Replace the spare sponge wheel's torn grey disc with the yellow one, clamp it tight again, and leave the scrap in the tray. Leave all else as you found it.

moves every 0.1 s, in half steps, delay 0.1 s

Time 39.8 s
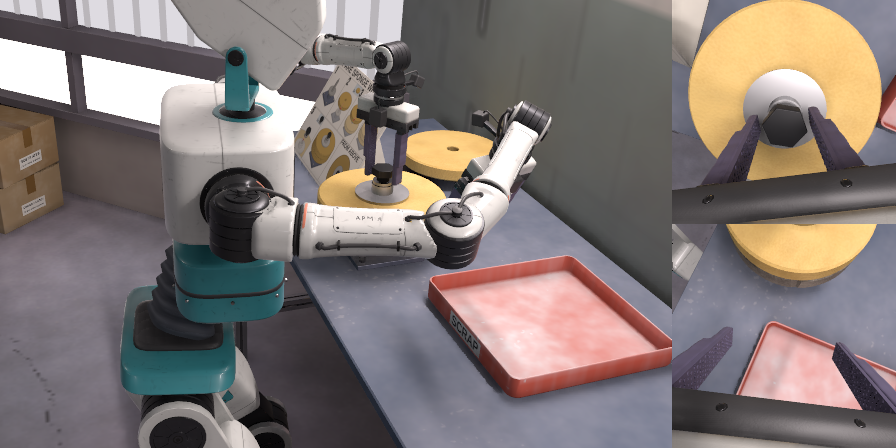C528 R574678599476591535582500557128e552639515 L536682654500600500570500429062e481626704

L500500500500606500472
L500500500500564500500
L500500500500522500500
hold
hold
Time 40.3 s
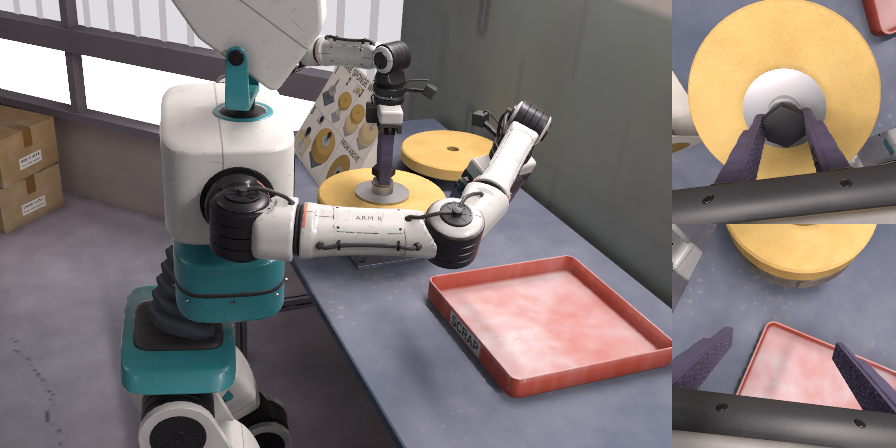C528 R574678600476591535582500557128e552639515 L536682654500600500505500400044e481627704

hold
L501500502500490500500
L501500502500450500500
L501500502500408500500e497490499
L501500502500388500500
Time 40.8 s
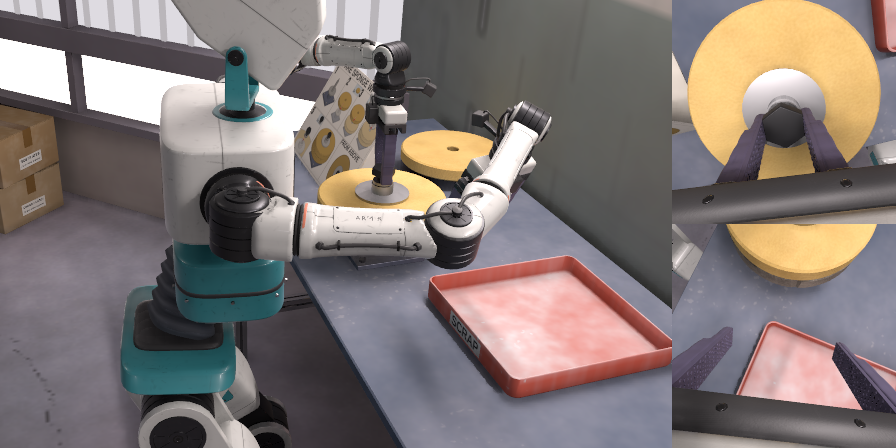C528 R574678599476591535582500557128e552639515 L536682654500600500530500405044e481627704

L501500502500384500500
L499500503500384500500
L500500504500384500500e496490500
L500500504500384500500
L500500504500384500500
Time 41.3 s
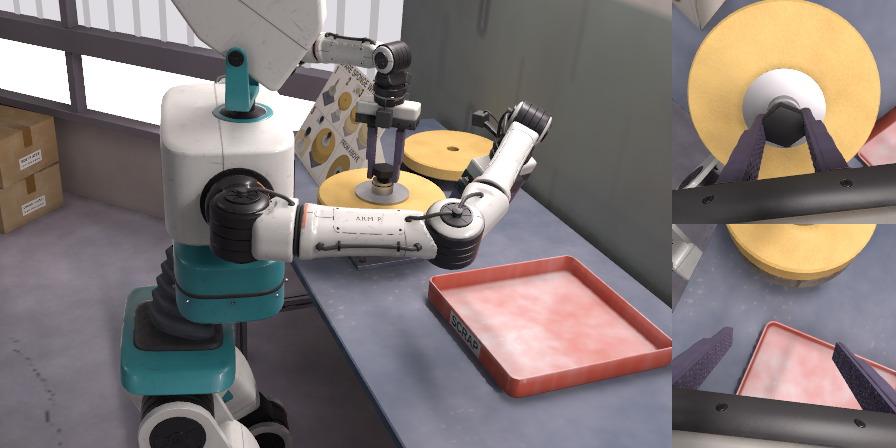C528 R574678599476591535582500557128e552639515 L536682654500600500598500482044e481625704

L499500503500384500500
L499500503500384500500e494494502
L499500503500384500500
L499500503500384500500
L499500503500386500500e494490500
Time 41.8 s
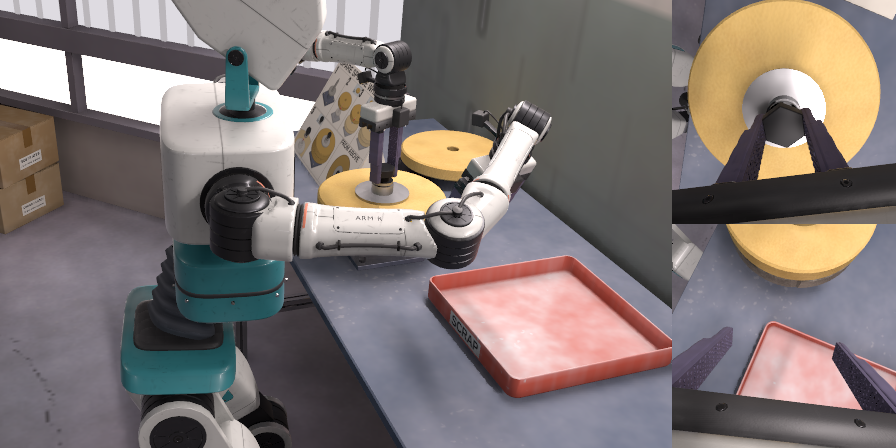C528 R574678599476591535582500557128e552639515 L536682654500600500562500579044e481624704

L497500503500386500500
L497500503500384500500
L499500503500384500500
L499500503500384500500e494490500
L499500503500384500500
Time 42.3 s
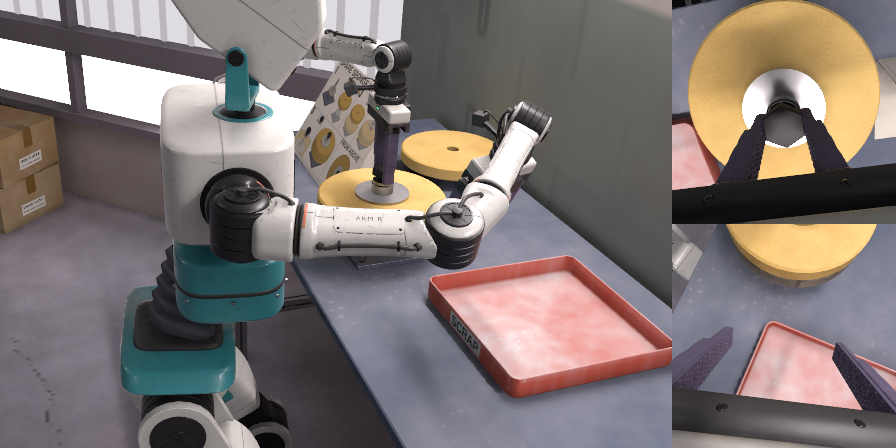C528 R574678599476591535582500557128e552639515 L536681654500600500459500591044e480622704

L498500501500384500500
L498500501500384500500e496490500
L498500501500386500500
L498500501500386500500
L498500501500386500500
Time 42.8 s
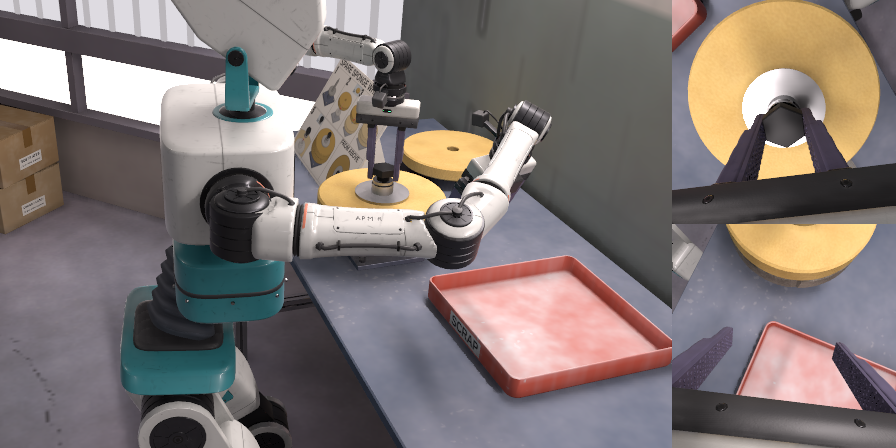C528 R574678600476591535582500557128e552639515 L536681654500600500400500505044e479620703

L498500501500394500518e496490500
L498500501500434500500
L501500502500476500500
hold
L500500500
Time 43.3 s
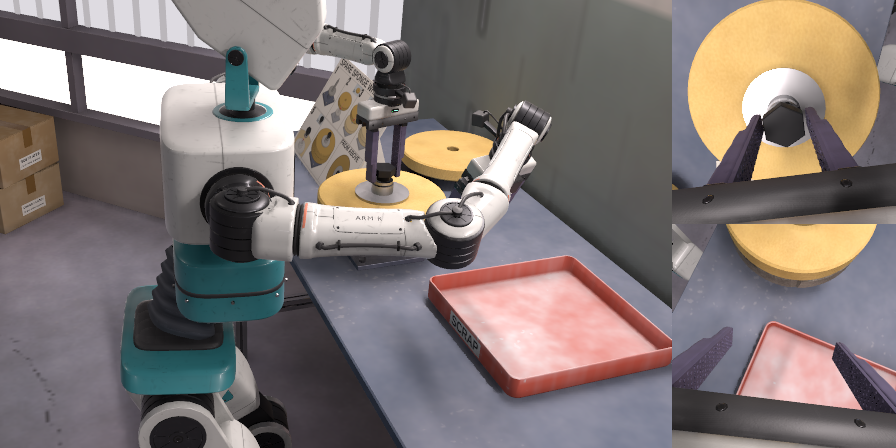C528 R574678600476591535582500557128e552639515 L536681655500600500416500445062e479618703

hold
hold
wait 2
L500500500500548500500
L500500500500596500500
L500500500500612500500e500502500
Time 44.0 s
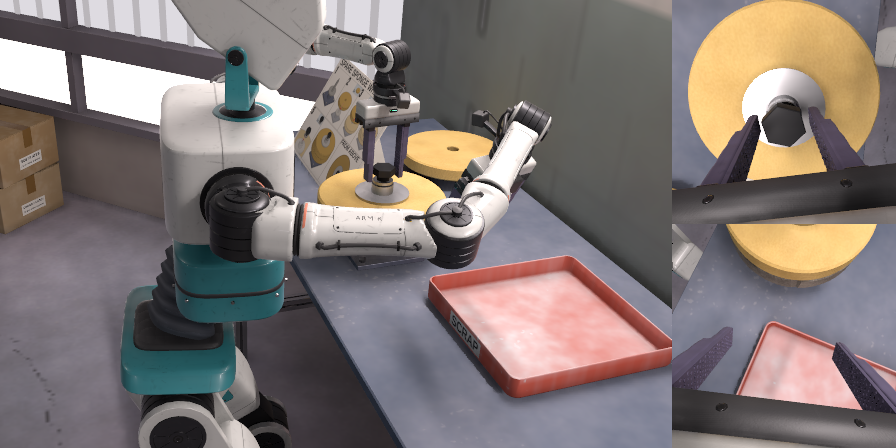C528 R574678599476591535582500557128e552639515 L536681654500600500405500468062e479619703

L500500500500614500500
L500498500500614500500
L500500500500614500500
L500500500500614500500e501506502
L500500500502614499500
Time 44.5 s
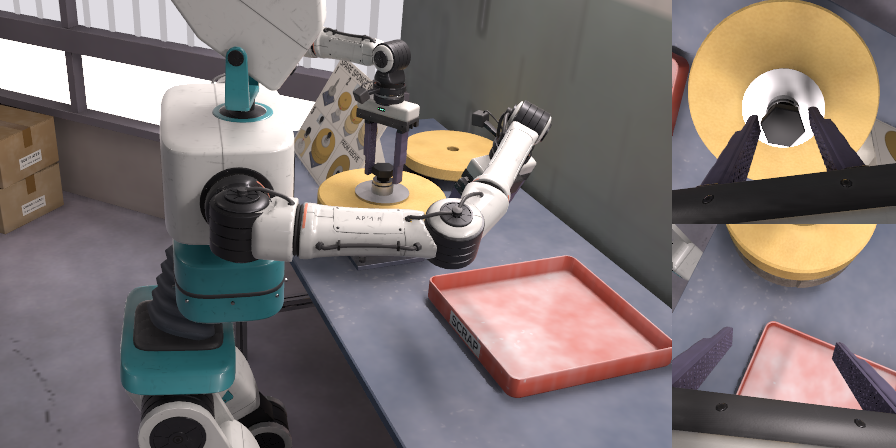C528 R574678600476591535582500557128e552639515 L536681654500600500428501569062e479621704

L500500500502614499500
L500502500500614500500e502504499
L500500500500612500500
L500500500502612499500
L500500500502614499500
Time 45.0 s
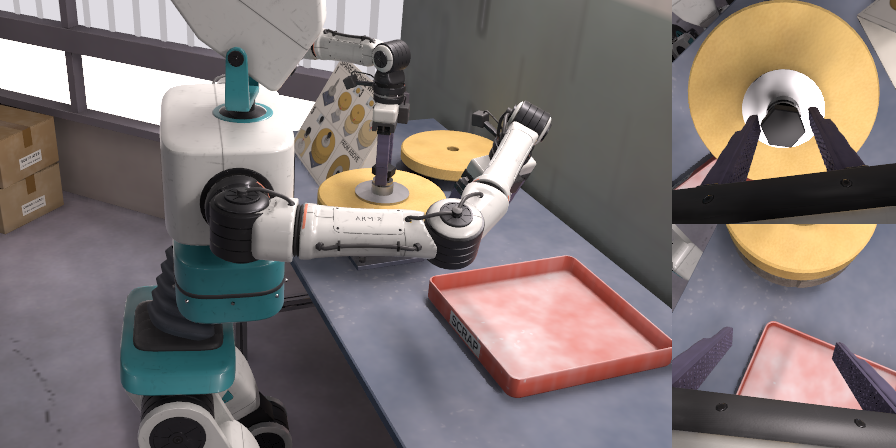C528 R574678600476591535582500557128e552639515 L536681654500600500528500596062e480622704

L500500500500614500500e502502499
L500500500501614502500
L500500500500614500500
L500500500500614500500
L500500500502614499500e502500499
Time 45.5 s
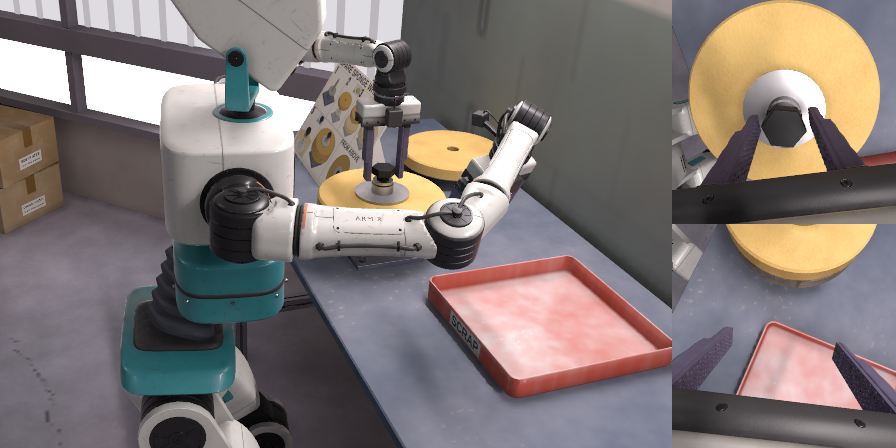C528 R574678600476591535582500557128e552639515 L536681654500600500600500508062e481625704

L500500500502614499500
L500500500500614500500
L500500500500612500500
L501500502500612500500e497504503
L500500500500614500500
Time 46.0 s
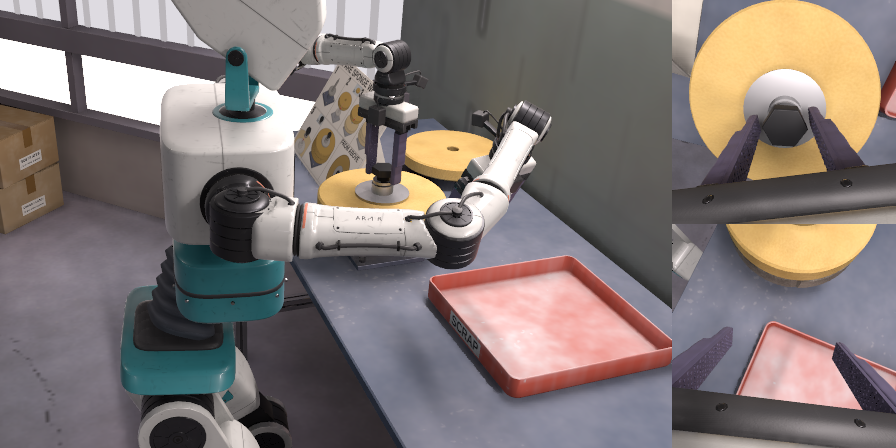C528 R574678600476591535582500557128e552639515 L536681654500600500563500422062e481626704

L500500500500606500472
L500502500500566500500
L500500500
hold
hold
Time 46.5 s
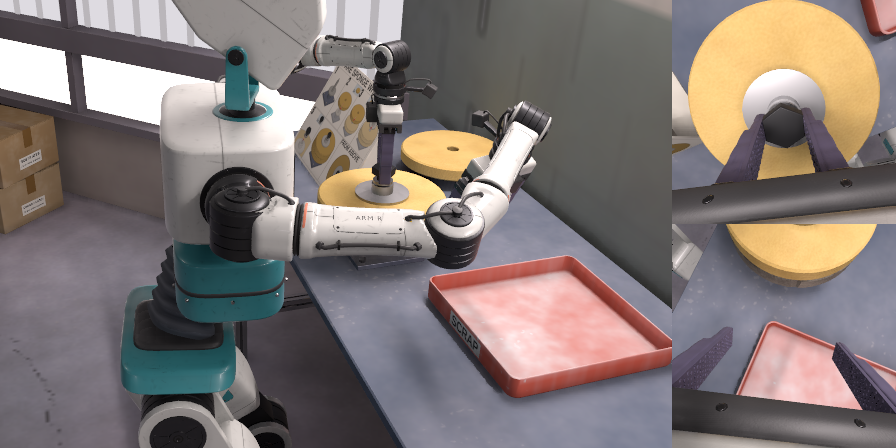C528 R574679599476591535582500557128e552639515 L536681654500600500505500400044e482627704

hold
L499500503500492500500
L499500503500452500500e497492499
L499500503500408500500
L499500503500388500500
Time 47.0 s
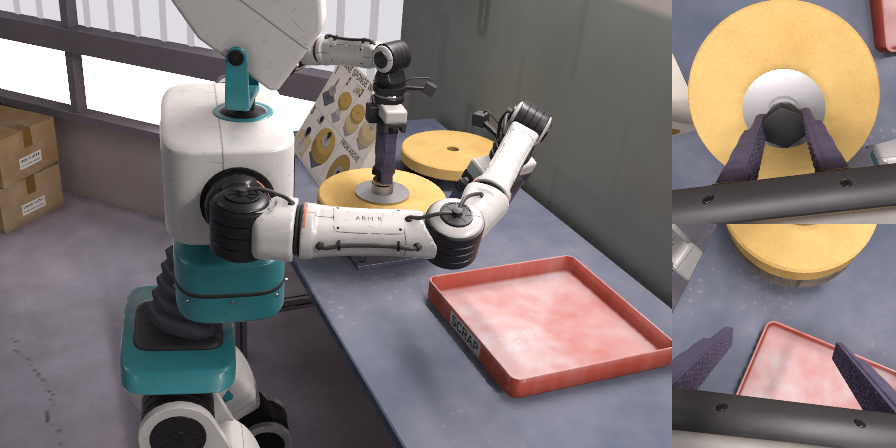C528 R574679599476591535582500557128e552639515 L536681654500600500530500404044e481627704

L499500503500384500500e499492498
L499500503500384500500
L499498503500384500500
L499498503500384500500e497490499
L499498503500384500500
